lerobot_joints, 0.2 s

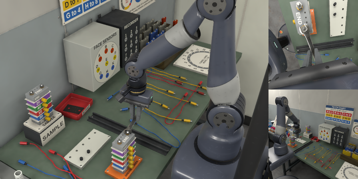R joints -12 18 116 0 45 94, 362 62 167, 1 0 -100, 99 14 1, 12. Torso joints 516. Base. Camera -93 826 943, 42 -69 -59, -85 -52 1
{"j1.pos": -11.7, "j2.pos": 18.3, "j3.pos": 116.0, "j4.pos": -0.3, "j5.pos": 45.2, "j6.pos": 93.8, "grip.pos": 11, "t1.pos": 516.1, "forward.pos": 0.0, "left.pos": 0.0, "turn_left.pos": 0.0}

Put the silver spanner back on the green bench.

{"j1.pos": -12.0, "j2.pos": 17.1, "j3.pos": 117.5, "j4.pos": -0.4, "j5.pos": 44.9, "j6.pos": 100.9, "grip.pos": 0, "t1.pos": 516.2, "forward.pos": 0.0, "left.pos": 0.0, "turn_left.pos": 0.0}
